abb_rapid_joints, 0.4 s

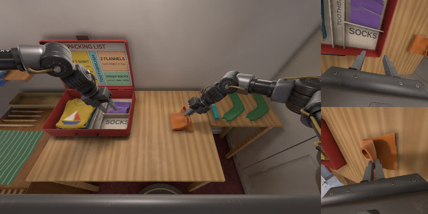R joints 78 36 -100 88 -48 11 -40, 544 -153 84, -1 52 -85, 3 -85 -52, 7. L joints 104 44 -116 112 -57 7 -23, 501 252 192, 5 -24 -97, 0 -97 24, 50. Torso joints 747. Base. Head 0 52. Camera 125 0 686, 62 0 -79, 0 -100 0
T_ROB_R: MoveAbsJ [77.5,35.7,-100.4,88.2,-47.6,10.9,-39.7], vmax, fine, tool0;
T_ROB_R: g_MoveTo 7.1;
T_ROB_L: MoveAbsJ [104.3,44.0,-116.1,111.6,-57.3,6.6,-22.7], vmax, fine, tool0;
T_ROB_L: g_MoveTo 50.2;
Set_torso [747.4];
Set_base [0.0,0.0,0.0];
Set_head [0.1,51.9];

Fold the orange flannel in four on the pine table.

T_ROB_R: MoveAbsJ [71.6,39.6,-99.5,82.4,-40.5,19.7,-48.2], vmax, fine, tool0;
T_ROB_R: g_MoveTo 4.4;
T_ROB_L: MoveAbsJ [104.3,44.1,-116.2,111.6,-57.3,6.6,-22.8], vmax, fine, tool0;
